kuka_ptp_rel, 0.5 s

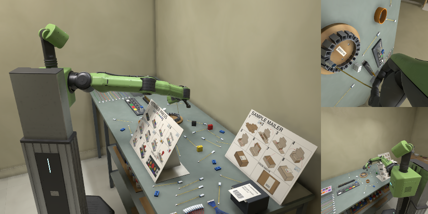R joints -32 89 50 65 -19, 436 -656 153, 92 -18 -35, 7 94 -32, 0, tips 17 39 106, 19 51 108, 7 43 71, -10 40 63. Torso joints 657. Base. Camera -1393 -702 913, 91 8 -41, 8 -100 -1

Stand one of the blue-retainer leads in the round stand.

PTP_REL {A1 0.17, A2 -1.48, A3 0.27, A4 0.22, A5 0.27}
